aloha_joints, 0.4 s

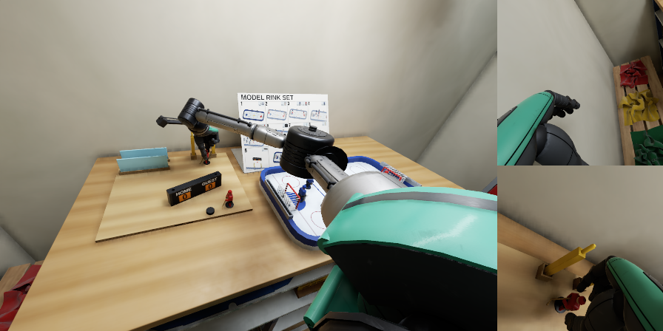R joints 87 46 -78 66 44 -82 64, 652 -423 54, -11 -13 -99, 70 -71 1, 20, tips 16 23 124, 15 72 125, 6 43 74, -10 40 66, -21 39 59. L joints -35 61 86 126 89 -97 7, 314 463 233, 0 0 -100, -100 0 0, 96, tips 15 12 123, 21 -106 124, 4 -106 125, -13 -107 122, -28 -104 102. Torso joints 229. Base. Head -46 29. Camera 127 -65 438, 54 -63 -56, -71 -70 10
[-0.604, 1.062, 1.506, 2.207, 1.557, -1.696, 0.129, 1.00, 0.015, 0.012, 0.123, 0.021, -0.106, 0.124, 0.004, -0.106, 0.125, -0.013, -0.107, 0.122, -0.028, -0.104, 0.102, 1.521, 0.810, -1.363, 1.154, 0.761, -1.435, 1.111, 0.21, 0.016, 0.023, 0.124, 0.015, 0.072, 0.125, 0.006, 0.043, 0.074, -0.010, 0.040, 0.066, -0.021, 0.039, 0.059, 0.229, 0.000, 0.000, 0.000, -0.799, 0.501]

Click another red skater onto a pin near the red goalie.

[-0.604, 1.061, 1.506, 2.207, 1.557, -1.696, 0.129, 1.00, 0.015, 0.012, 0.123, 0.021, -0.106, 0.124, 0.004, -0.106, 0.125, -0.013, -0.107, 0.122, -0.028, -0.104, 0.102, 1.520, 0.810, -1.363, 1.153, 0.760, -1.433, 1.112, 0.14, 0.015, 0.028, 0.124, 0.015, 0.068, 0.125, 0.006, 0.043, 0.074, -0.010, 0.040, 0.066, -0.021, 0.039, 0.059, 0.229, 0.000, 0.000, 0.000, -0.796, 0.500]
